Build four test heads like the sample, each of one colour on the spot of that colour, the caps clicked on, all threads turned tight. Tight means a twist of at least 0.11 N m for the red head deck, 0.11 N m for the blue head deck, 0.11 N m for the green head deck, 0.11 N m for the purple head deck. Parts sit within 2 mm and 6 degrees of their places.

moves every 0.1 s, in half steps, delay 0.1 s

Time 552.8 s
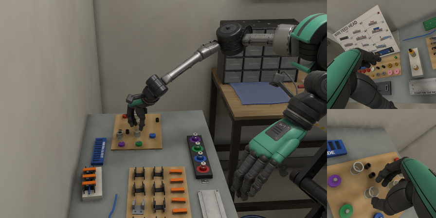C528 R473697582500600499436501577029t515524625i524569626m506568625r490540566l479539560e559618604 L549629412500600500589500546096t515512623i521394624m504394625r487393622l472396602e636633407

R500498500502500500500
hold
hold
R500508500
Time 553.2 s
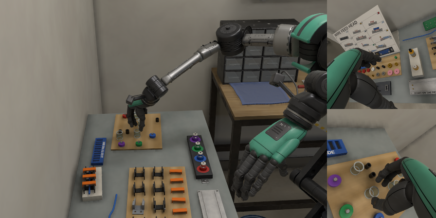C528 R473697582500600500436500577029t515524625i524569626m506568625r490540566l479539560e559618603 L549629412500600500589500546096t515512623i521394624m504394625r487393622l472396602e636633407

R502518500
R502524500
R500522500
R500518500
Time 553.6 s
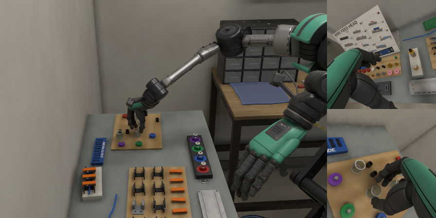C528 R473700582500600500436500577029t515524625i524569626m506568625r490540566l479539560e558619603 L549629412500600500589500546096t515512623i521394624m504394625r487393622l472396602e636633407

R500512500
R502506500
hold
hold
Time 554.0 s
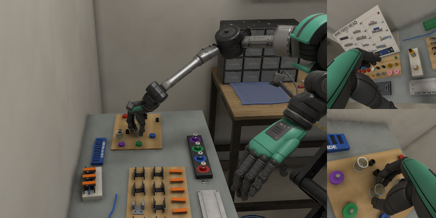C528 R473702582500600500436500577029t515524625i524569626m506568625r490540566l479539560e558620602 L549629412500600500589500546096t515512623i521394624m504394625r487393622l472396602e636633407

hold
Rt500506500i500493500m500495500
R500498500
Rt500506500i499493500m500495500
Rt500500499i499498499m500495500
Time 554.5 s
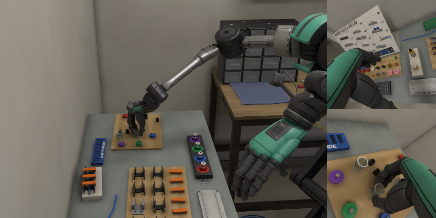C528 R473702582500600500436500577021t515528625i524564626m506565625r490540566l479539560e558620602 L549629412500600500589500546096t515512623i521394624m504394625r487393622l472396602e636633407

Rm500495500
Rm500495500
Rt501507499i500496499m500500499
Rt501512498i500495499m500499498r500500497l500501498
